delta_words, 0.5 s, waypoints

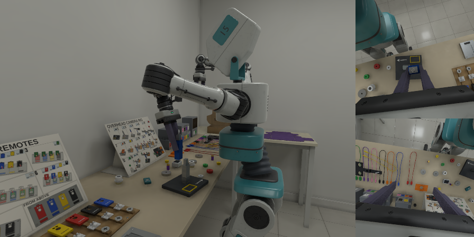R 152 34 1448, 0 100 0, -41 0 -91, 128. L -1 235 896, 29 94 -18, -51 -1 -86, 30. Base. Camera 429, 0 12 99, 100 0 0

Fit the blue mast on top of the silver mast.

R right 0 tipaway 0 L right 33 up 2 away 31 tipaway 1 cw 4 close 10 B500500500
